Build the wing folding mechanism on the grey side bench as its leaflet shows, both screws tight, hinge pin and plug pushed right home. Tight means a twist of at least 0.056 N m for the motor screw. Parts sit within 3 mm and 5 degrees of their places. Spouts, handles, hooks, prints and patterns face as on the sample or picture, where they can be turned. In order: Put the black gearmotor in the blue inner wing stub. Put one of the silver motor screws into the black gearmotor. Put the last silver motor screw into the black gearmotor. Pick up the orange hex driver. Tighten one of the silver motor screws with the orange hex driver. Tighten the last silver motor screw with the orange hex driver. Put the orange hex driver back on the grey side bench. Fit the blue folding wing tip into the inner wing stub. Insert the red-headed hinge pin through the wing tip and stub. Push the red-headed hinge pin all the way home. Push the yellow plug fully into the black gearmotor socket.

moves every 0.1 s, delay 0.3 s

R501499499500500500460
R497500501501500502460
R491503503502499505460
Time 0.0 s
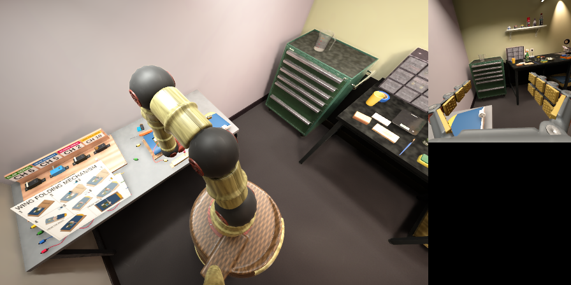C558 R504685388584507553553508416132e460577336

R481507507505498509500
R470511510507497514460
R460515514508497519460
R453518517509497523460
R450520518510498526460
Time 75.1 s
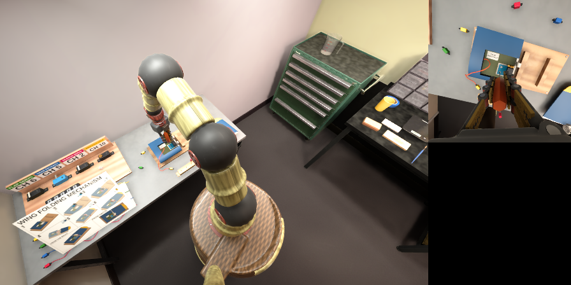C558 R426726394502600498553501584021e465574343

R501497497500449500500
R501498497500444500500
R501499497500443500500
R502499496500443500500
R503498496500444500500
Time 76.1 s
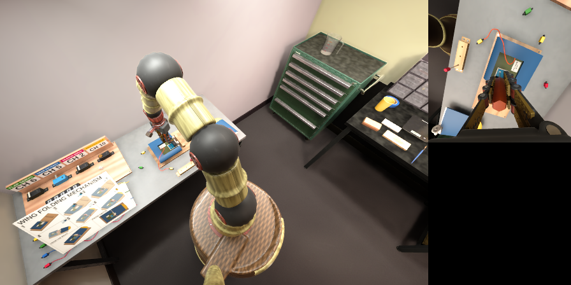C558 R427725392501600502404501528021e466572341

R503498501500443500500
R502498501500443500500
R502499501501443500500
R502498502501443500500
R502498502500443500500
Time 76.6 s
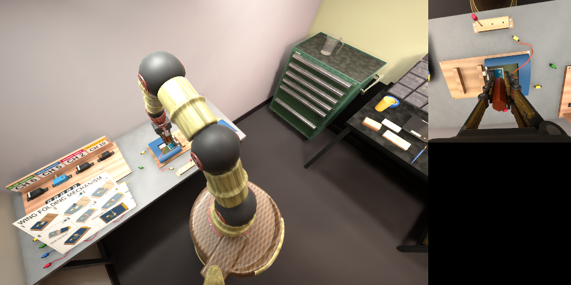C558 R428725392499600502431501428021e467571341

R501498502500443500500
R500498502500443500500
R499498502501443500500
R499498501501443500500
R499498500500444500500
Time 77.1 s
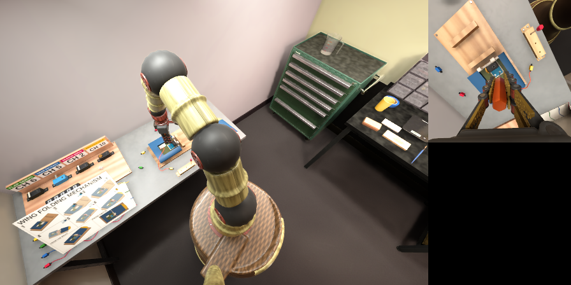C558 R429725394498600500531501405021e468572343

R498498500500444500500
R498499500500443500500
R499499499500447500500
R499499499
R500500499501498500500
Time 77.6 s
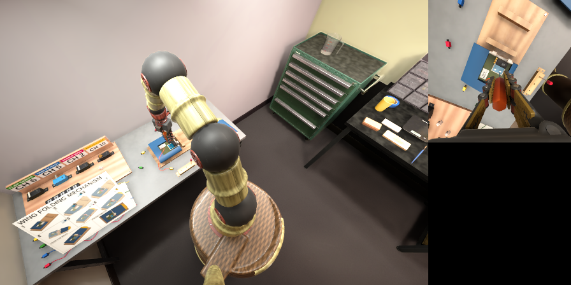C558 R427725395499600498598501482021e467573343

R501500499500510500500
R502500499500516500500
R502500499500529500500
R503500498500543500500
R503499498500550500500
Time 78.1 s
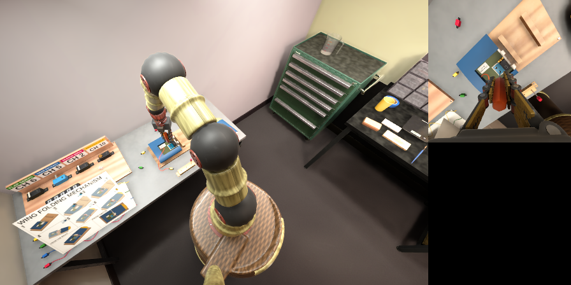C558 R427726395499600498600501493021e467574344

R502499497500551500500
R502499497500550500500
R501499497500550500500
R501499497500551501500
R501499497500551501500
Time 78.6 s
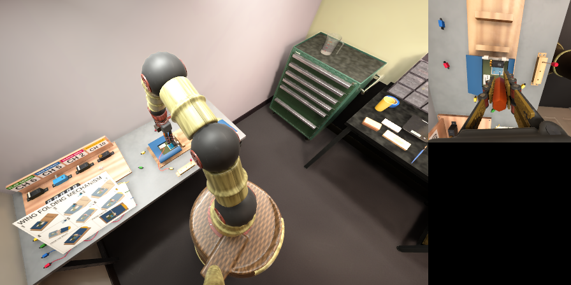C558 R428726394498600500557501418021e467573343

R501499497500551501500
R500499497500551500500
R500499497500551500500
R500499497500551501500
R500499497500551501500
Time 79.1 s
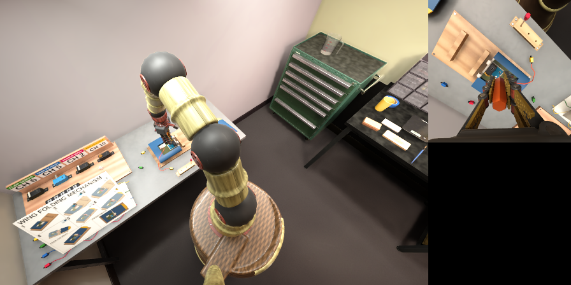C558 R429727393499600502464501407021e467572342

R499499497500550500500
R498499497500550500500
R499499498500548500500
R500499498500530501500
hold
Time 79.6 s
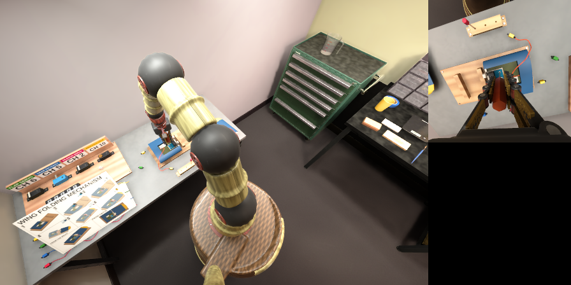C558 R428727392501600503403502476021e466573341

hold
hold
hold
R499499499499524500500
R498499500499548500500
R498499500500557500500
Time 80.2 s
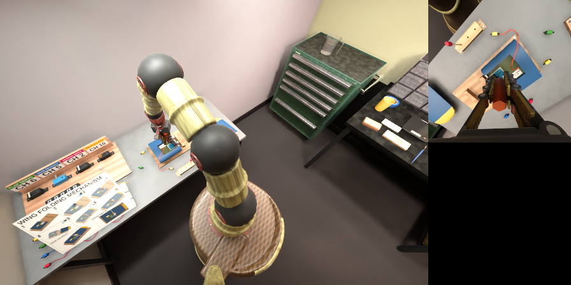C558 R427727392501600503400501502021e466573341

R499499500500557500500
R499499501500557501500
R500499501500557501500
R500499501500557500500
R500499501500557500500
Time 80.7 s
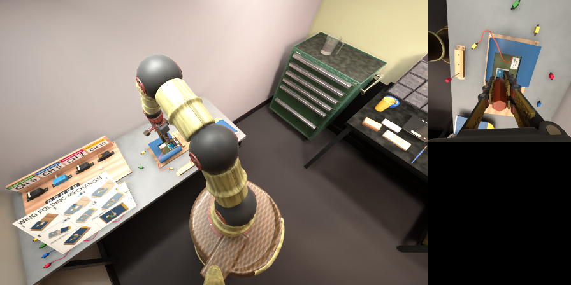C558 R426727392503600501439501579021e465574342

R501499501500557500500
R501499501500553500500
R501499500499533500500
hold
R500499498500502500500
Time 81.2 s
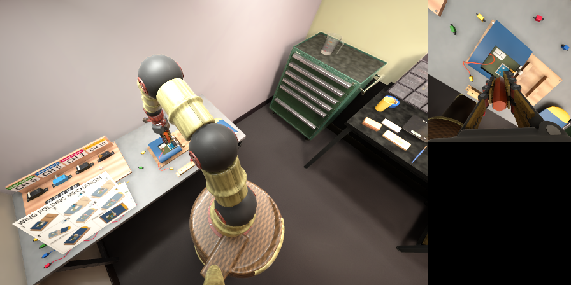C558 R426727394501600499541500591021e465575343

hold
hold
hold
R500497498499497500500
R500495498499493500500
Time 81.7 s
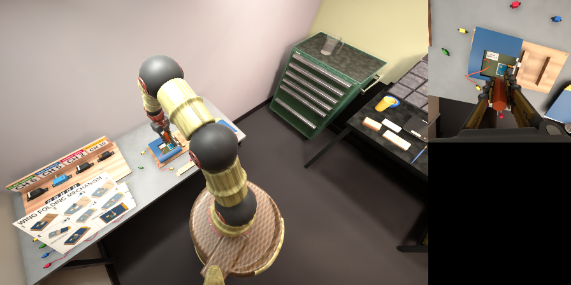C558 R426727394502600499558500581021e465575343

R500494498499484500500
R500494497499474500500
R500496497500462501500
R500498497500451501500
R501499497500447500500
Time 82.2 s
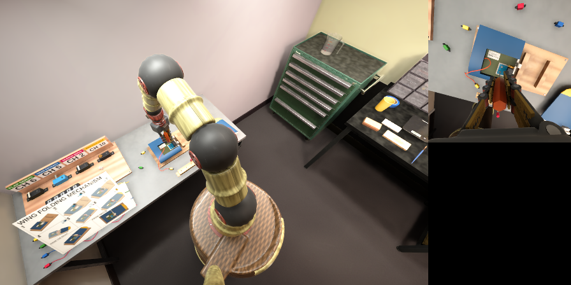C558 R426726394502600498543501590021e466574342

R501499497500446500500
R502498496500446500500
R503498497500446500500
R503498498501445500500
R503498498500445500500
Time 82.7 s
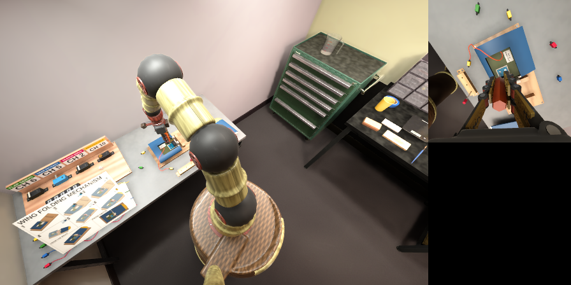C558 R426726392503600500453501588021e465573341

R503498498500446500500
R503498499500446500500
R504498499500446500500
R504499500500446500500
R503499501500445500500
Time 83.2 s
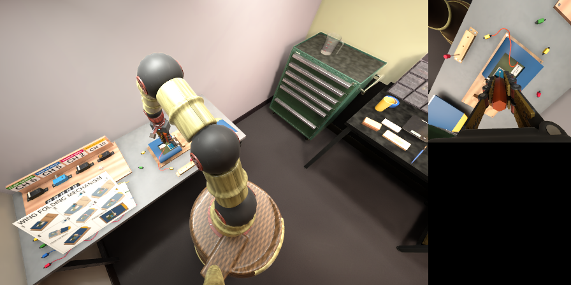C558 R427725392501600502400501505021e466572340

R503498501500445500500
R502498501500446500500
R501498501501446500500
R501498502501445500500
R501498502500445500500
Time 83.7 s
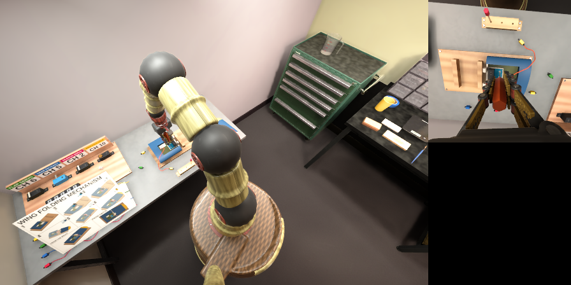C558 R429725393499600502445501416021e468572341

R500499502500446500500
R500499501500450500500
R500499500
R500499499501498500500
R501500498501510500500
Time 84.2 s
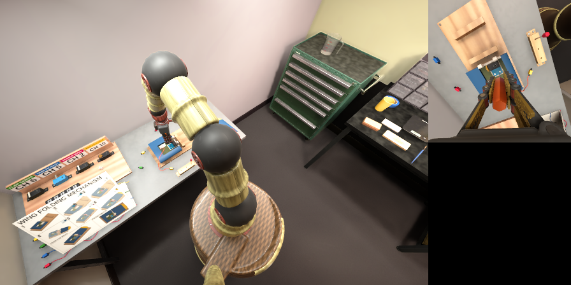C558 R429726394498600500543501410021e468573343

R501500498500512500500
R501500499500508500500
hold
hold
hold
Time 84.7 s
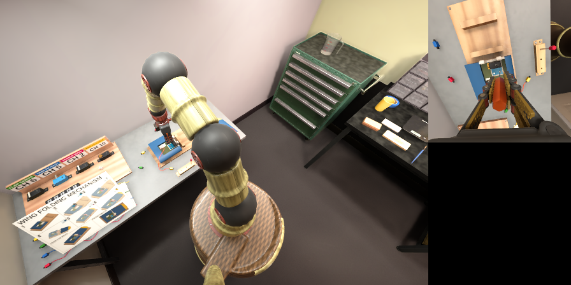C558 R429726394498600500544501410021e468573343

hold
R501498498500523500500
R501499496500547500500
R501499496501555501500
R500499496500555501500
R500499497500555501500
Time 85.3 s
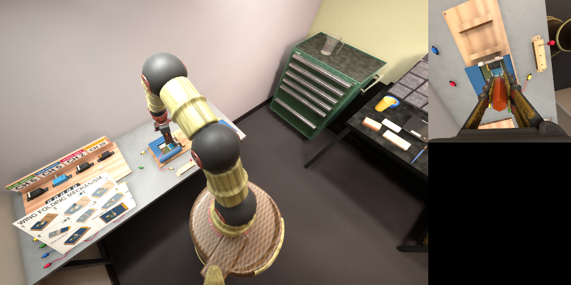C558 R429727394498600500520501402021e468573342

R499499497500555500500
R499499497500555501500
R499499497500556501500
R499499498500556501500
R498499498500555501500
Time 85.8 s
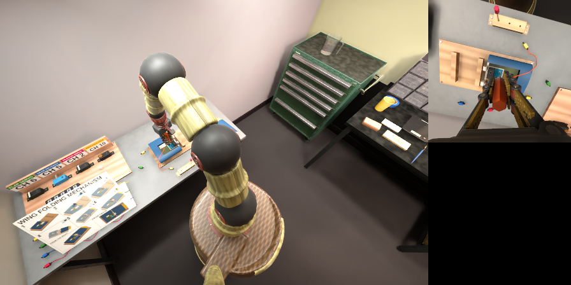C558 R428727392500600503425502433021e467573341

R498499499500555501500
R498499500500555501500
R498499500500556501500
R498499501500556500500
R499499501500555500500
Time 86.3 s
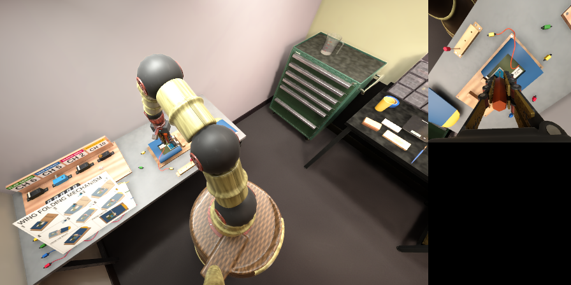C558 R427727392502600502405501532021e465574341

R500499501500555501500
R501499501501555501500
R501499501500555500500
R501498501500555500500
R501498501500552500500
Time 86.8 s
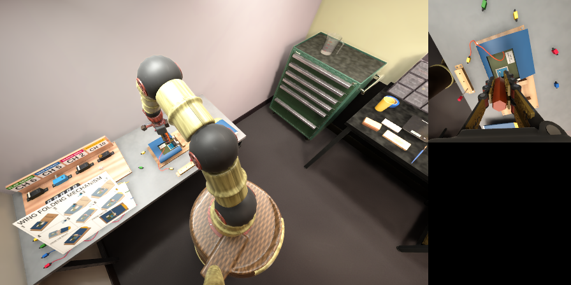C558 R426727393502600500481501598021e465575342

R501498500500532500500
R501498499500511500500
hold
hold
hold
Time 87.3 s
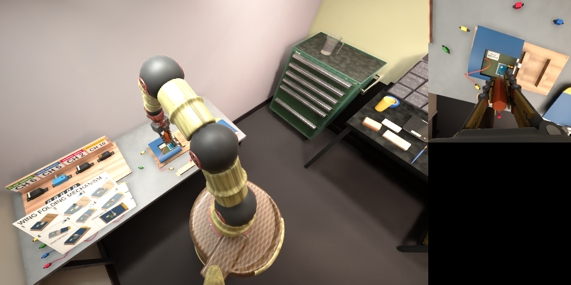C558 R426727394501600498557501582021e466575343

R500497498499497500500
R500495498499493500500
R500494498500484500500
R500495497500475500500
R500497497500462500500
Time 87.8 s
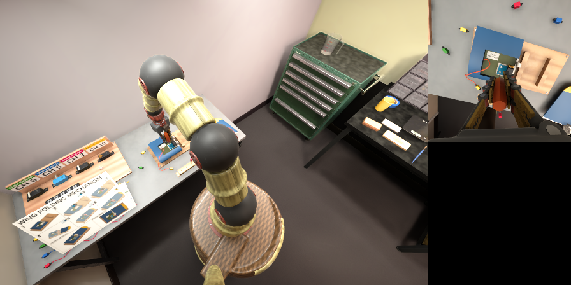C558 R426726394502600498554501584021e466575342

R500498497500451500500
R501499497500447500500
R502499496500446500500
R502498496500446500500
R502497497500446500500
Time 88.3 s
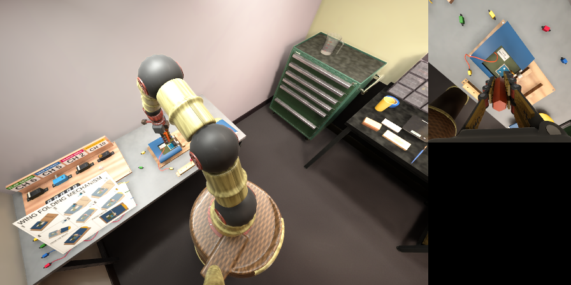C558 R426726393502600500481501598021e465574342

R502498498500446500500
R503498498500445500500
R503498498500445500500
R503498499500446500500
R504499500500446499500
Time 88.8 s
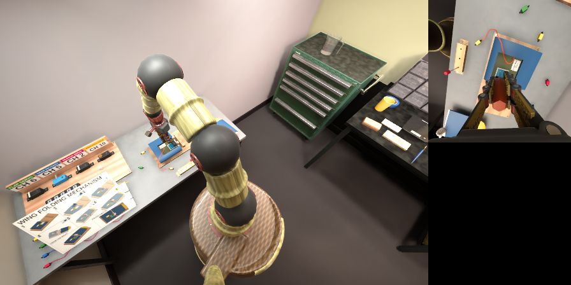C558 R427726392502600502406501534021e466573340

R504498500500446500500
R503498501500446500500
R503498501501445500500
R502498501501445500500
R502498501500446500500
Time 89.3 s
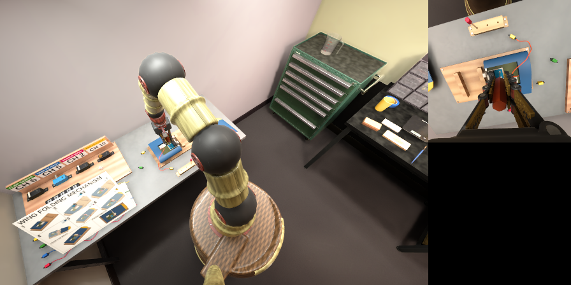C558 R428726392500600502422501437021e467572341

R501498502500446500500
R500498502500445500500
R500498502500445500500
R500499501500450500500
hold
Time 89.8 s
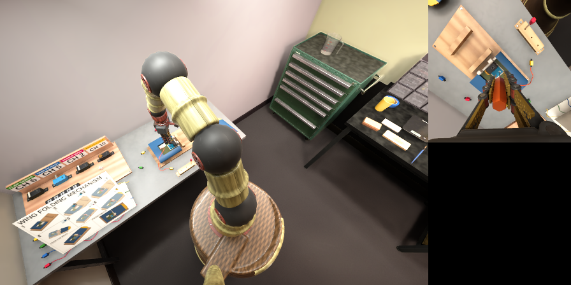C558 R429725394498600501515501401021e468572342

R501500499501498500500
R501500499501510500500
R501501498500512500500
R501500498500508500500
hold
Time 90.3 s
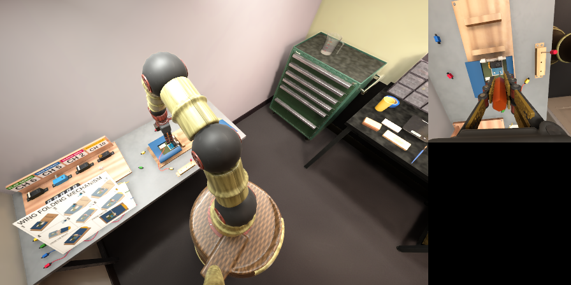C558 R429726394498600500550501413021e468573342

hold
hold
hold
R501498498500523500500
R501499497500547500500
R500499496500555501500
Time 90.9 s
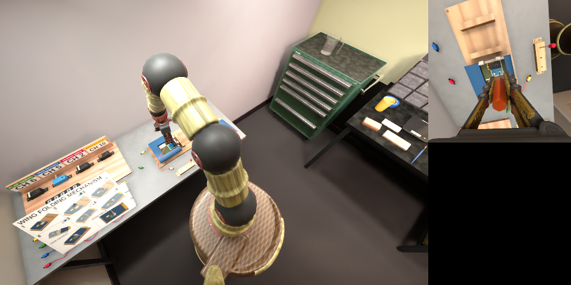C558 R429727394498600500543501410021e468573343

R500499496500553501500
R501498500500488500500
hold
hold
hold
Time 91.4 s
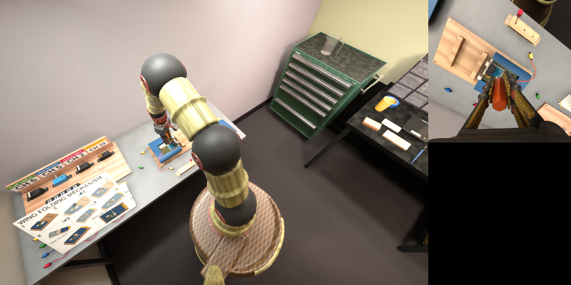C558 R429727393498600502484502401021e468573342

hold
R500499499501508500500
R500499499501517500500
R500499499501520500500
R501498499500519501500
